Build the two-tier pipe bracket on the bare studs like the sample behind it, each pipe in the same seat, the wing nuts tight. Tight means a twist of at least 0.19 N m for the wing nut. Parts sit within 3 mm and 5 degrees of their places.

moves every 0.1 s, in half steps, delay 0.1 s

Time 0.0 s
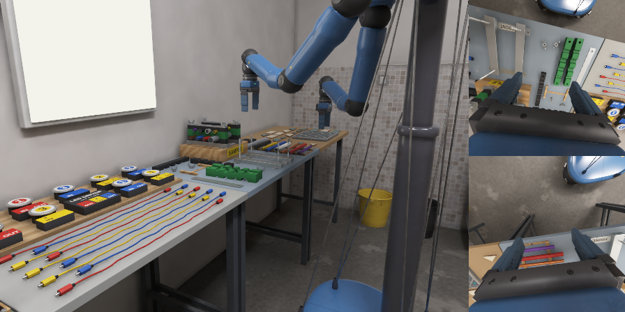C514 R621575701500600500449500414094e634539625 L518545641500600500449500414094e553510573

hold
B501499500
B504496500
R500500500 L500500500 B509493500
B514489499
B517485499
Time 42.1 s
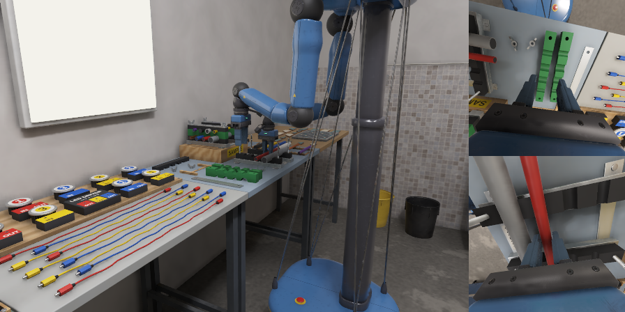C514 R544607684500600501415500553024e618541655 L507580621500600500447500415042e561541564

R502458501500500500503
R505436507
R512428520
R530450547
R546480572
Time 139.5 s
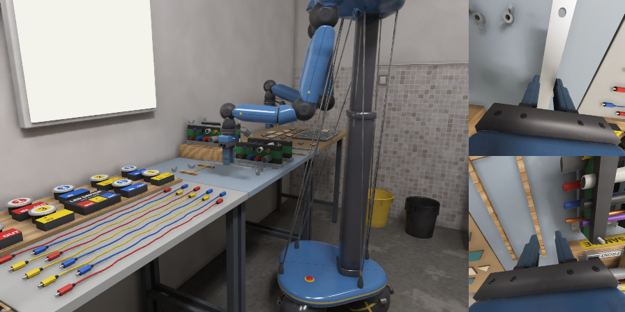C514 R551580736500600500448500414034e620540702 L496600623500600500448499415030e575540605

L557460582
L558460580
L557460582
L557460582
L555460581
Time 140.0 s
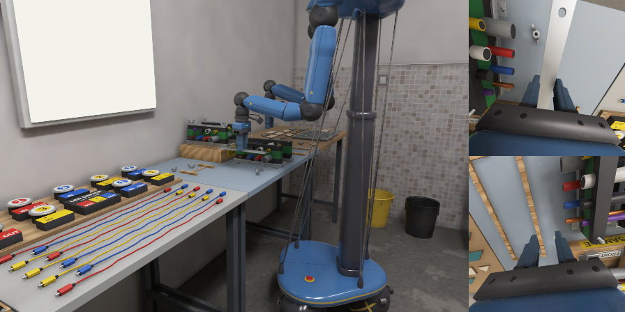C514 R551580736500600500448500414034e620540702 L512589645500600500448499415030e581541606

L554462582
L554464582
L553476580
L550494573
L536510553
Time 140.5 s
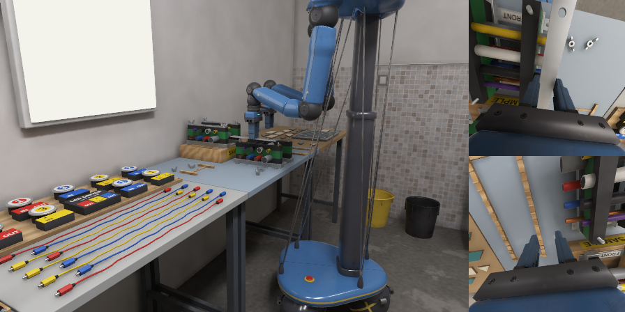C514 R551580736500600500448500414034e620540702 L527581667500600499448499415030e580540611

L520516531
L509512514
hold
hold
hold
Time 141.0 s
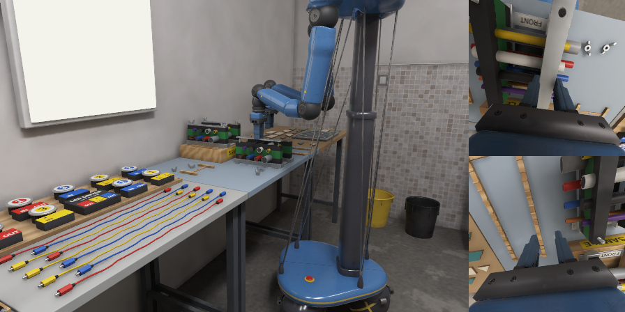C514 R551580736500600500448500414034e620540702 L531584673500600500447500415030e580540612

L498504499
L498512499
L500516500
L500518500
L500518500
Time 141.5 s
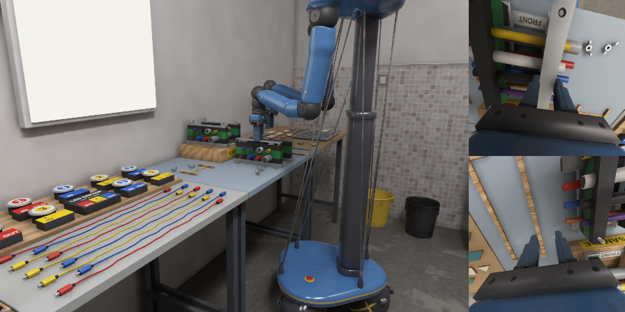C514 R551580736500600500448500414034e620540702 L530587673500600500447500415030e580540611

L500516500500498500513
L500510500
hold
hold
hold
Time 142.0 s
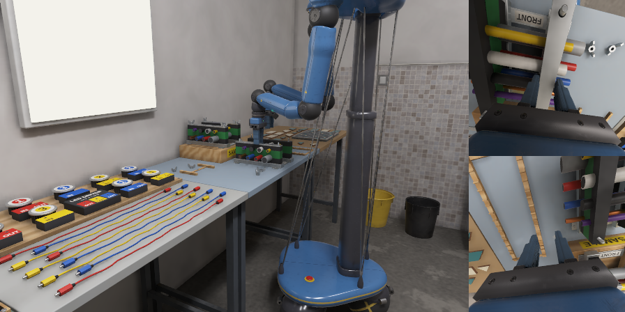C514 R551580736500600500448500414034e620540702 L530590673500600500448500414043e580540611

hold
hold
hold
L498482490500514500511
L496466478500532500500
L492468460500556500500
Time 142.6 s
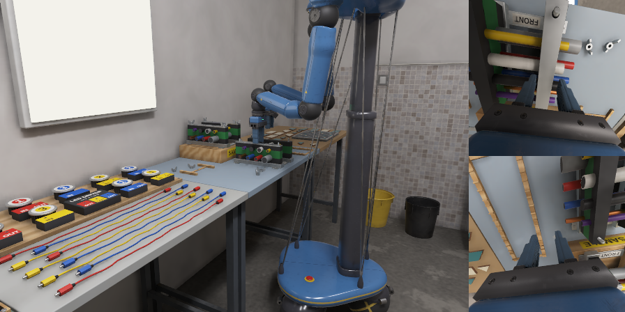C514 R551580736500600500448500414034e620540702 L530586671500600500439500421043e580540610

L486476445500578500500
L485484438500586500500
L483486437500588500500
L485488438498588499500
L485488442497584501500
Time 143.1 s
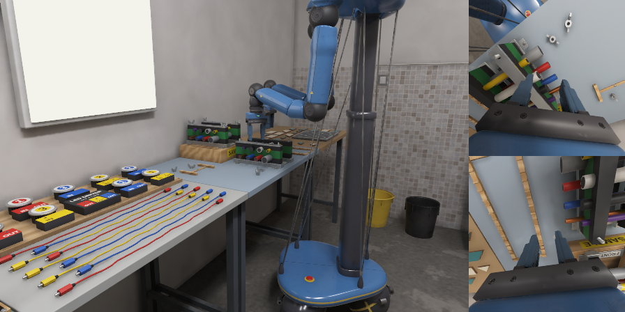C514 R551580736500600500448500414034e620540702 L526581654501600500401501488054e585541604

L490492454499566502500
L493494469500546500500
L497496485500524500500
L498498495
hold
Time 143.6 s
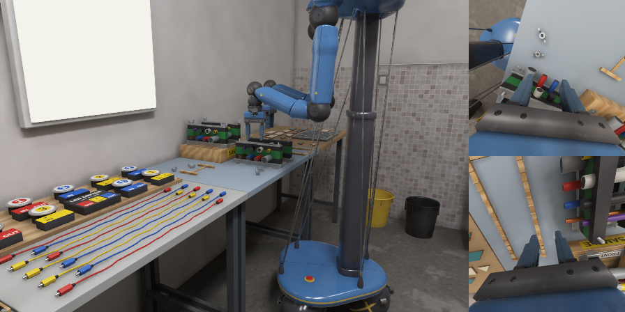C514 R551580736500600500448500414034e620540702 L524580647500600500403500525054e587541602

hold
B500500501
B498496511
B495489528
B493483544
B493481550
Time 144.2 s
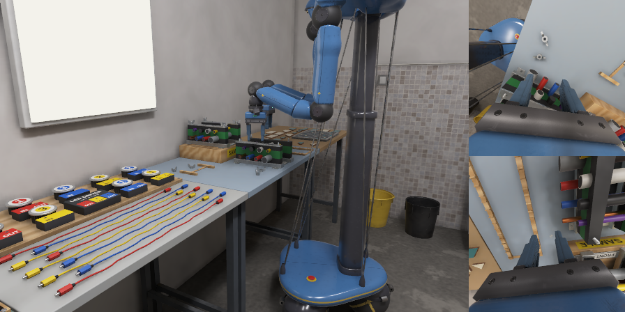C514 R547580734500600500455500411034e619540705 L527580643500600500402500517054e593541603

B493483546
B495488532
B498495514
hold
hold
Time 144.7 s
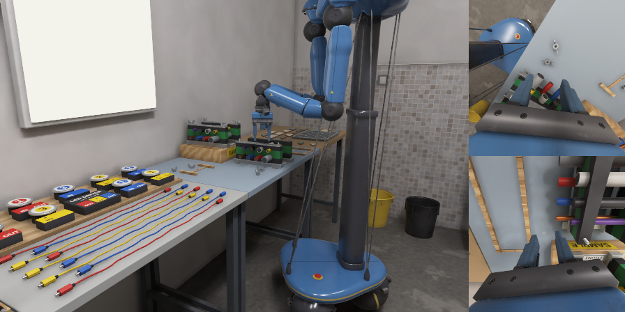C514 R542580732500600500464500407034e617540710 L532580640500600500400500507054e601541606

hold
hold
hold
hold
hold
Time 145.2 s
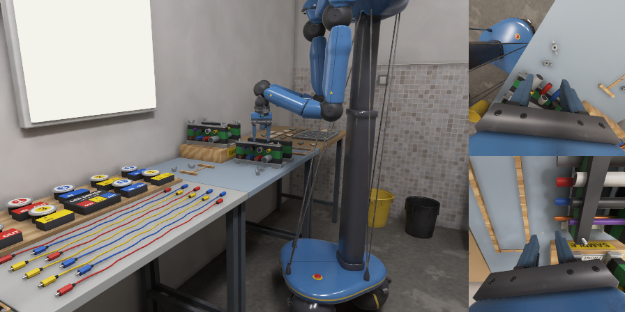C514 R542580732500600500464500407034e617540710 L531580639500600500400500507054e601541606

hold
hold
R490500515500484500511
R477502535500466500500
R463506557500448500500
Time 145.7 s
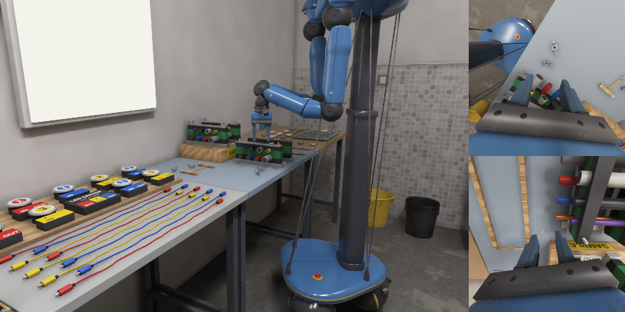C514 R540580735500600500476500403040e613540711 L531580639500600500400500507054e601541606

R452508574500434500500
R446508582500426500500
R445508584502422501500
R445508584502420501500
R446508582502420501500
